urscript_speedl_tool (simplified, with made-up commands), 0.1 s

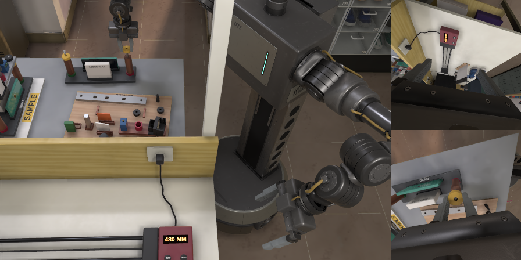R -242 1061 1172, 0 100 0, 100 0 6, 31. L 198 842 346, -57 82 -3, 5 0 -100, 110. Base. Camera 1226, 3 81 59, 100 -4 0

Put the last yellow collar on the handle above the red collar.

right: speedl(in_tool([0.000, -0.001, 0.027, 0.00, 0.00, 0.00]), a=5)
right: rq_move(208)
left: speedl(in_tool([0.000, 0.000, 0.000, 0.00, 0.00, 0.00]), a=5)
left: rq_move(0)
set_base([0.000, 0.000, 0.00])
